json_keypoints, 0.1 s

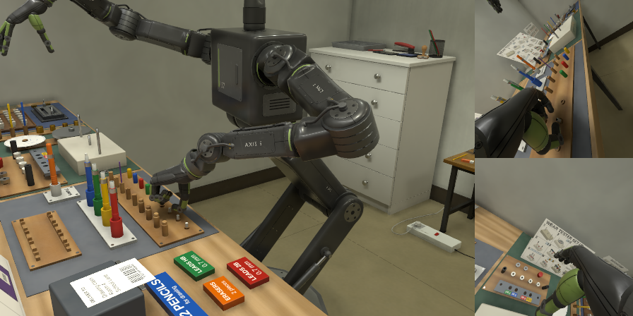R 606 -232 356, 0 0 -100, 100 0 0, 96, tips 15 -12 123, 21 106 124, 4 106 125, -13 107 122, -28 104 102. L 365 206 13, 19 -5 -98, -60 79 -16, 11, tips 17 -29 106, 18 -65 107, 7 -43 74, -10 -40 66, -22 -39 59. Base. Camera 629 1128 505, -41 -84 -36, -90 44 0
{"right": {"points": [605.9, -231.5, 475.7, 547.6, -231.7, 355.8, 663.6, -231.6, 355.6], "thumb": [14.9, -12.0, 123.1], "index": [21.1, 105.6, 124.2], "middle": [3.9, 106.3, 125.3], "ring": [-12.6, 106.7, 121.6], "little": [-28.2, 104.3, 102.2]}, "left": {"points": [342.1, 211.4, 130.3, 356.2, 217.5, 10.3, 374.5, 193.5, 15.1], "thumb": [17.3, -28.6, 106.3], "index": [17.9, -65.2, 107.2], "middle": [6.6, -43.1, 73.7], "ring": [-10.1, -40.5, 65.7], "little": [-21.7, -39.3, 59.3]}, "base": [0.0, 0.0, 0.000]}

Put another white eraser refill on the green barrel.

{"left": {"points": [342.6, 211.0, 122.2, 358.0, 215.2, 2.6, 373.5, 194.9, 6.7], "thumb": [17.3, -31.1, 106.2], "index": [17.9, -62.1, 107.2], "middle": [6.6, -43.1, 73.8], "ring": [-10.1, -40.4, 65.8], "little": [-21.1, -39.4, 58.8]}, "base": [0.0, -0.1, 0.000]}
